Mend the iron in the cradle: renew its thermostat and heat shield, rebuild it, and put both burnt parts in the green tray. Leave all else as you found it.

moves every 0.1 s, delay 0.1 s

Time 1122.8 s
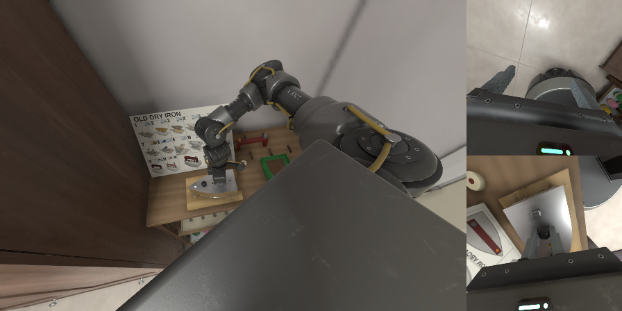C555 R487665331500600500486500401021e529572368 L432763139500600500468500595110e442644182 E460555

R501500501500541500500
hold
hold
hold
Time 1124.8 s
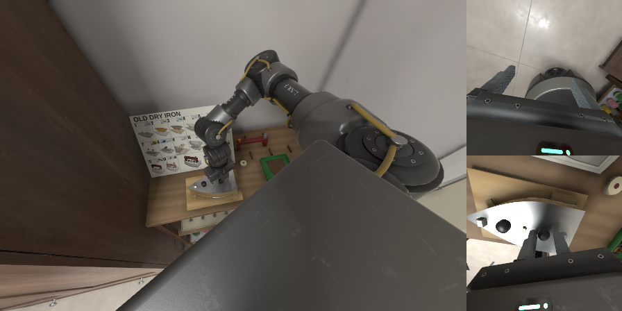C555 R487665331500600500566500575031e524565369 L431763139500600500468500595110e442644182 E460555

R500500500500435500500e495493500
R500500500500436500500
R500500500500436500500
R500499499499436500500
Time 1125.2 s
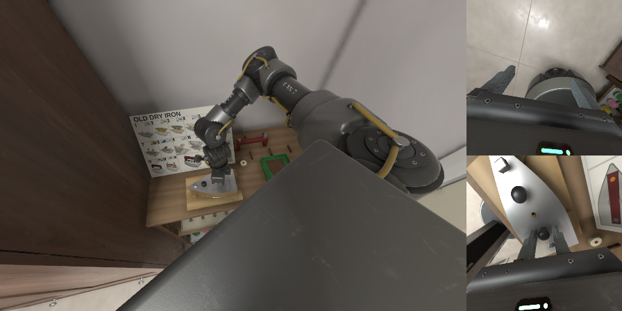C555 R487665331500600500484500599031e522563368 L431763139500600500468500595110e442644182 E460555

R500500499499435500500e496493500
R500500500500435500500
R500500501500436501500
R500500500500436500500e495492500
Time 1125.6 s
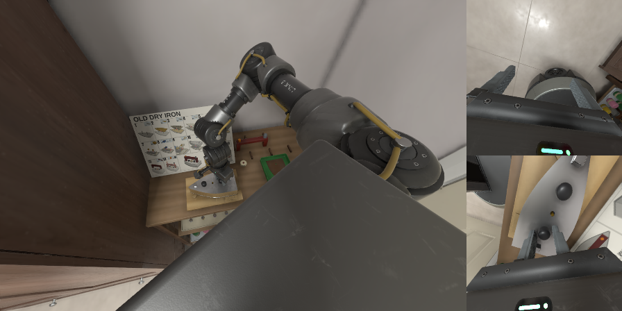C555 R487665331500600500414500551031e521560368 L431763139500600500468500595110e442644182 E460555

R501500500500435500500
R500500499500443500485
R500499500500485500500
R500500500500530500500
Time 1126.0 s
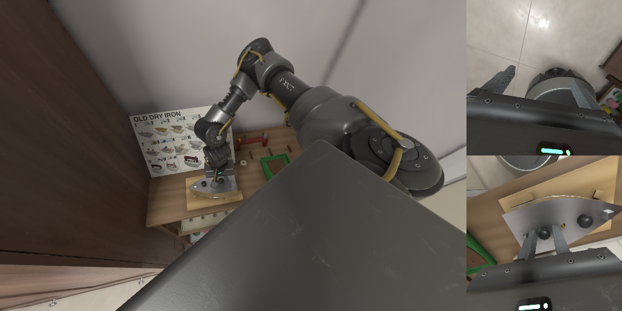C555 R487665331500600500403500475026e519558368 L431763139500600500468500595110e442644182 E460555

R500500500500558500500e504505501
R500500500500564500500
R500500500500565500500
R500500500500564500500e504504501
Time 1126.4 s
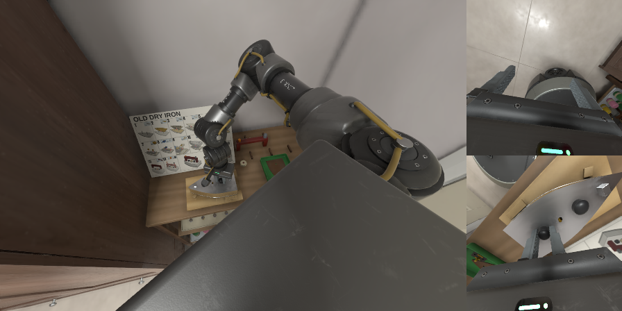C555 R487665331500600500411500546021e521561368 L431763139500600500468500595110e442644182 E460555

R500500500500564500500
R500500500500565500500
R500500501500565500500
R500500501500564500500
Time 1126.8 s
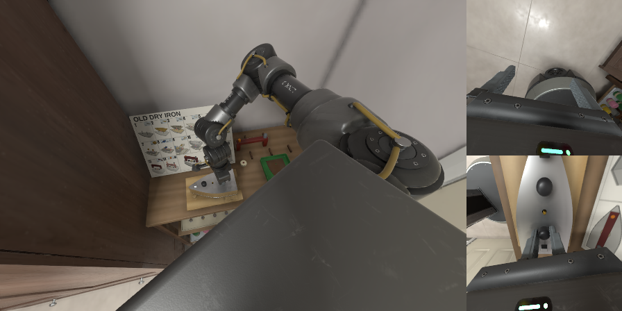C555 R488665331500600500479500598021e523563369 L431763139500600500468500595110e442644182 E460555

R500500501500564500500e504505500
R500500501500564500500
R500500501500564500500
R500500501500564500500
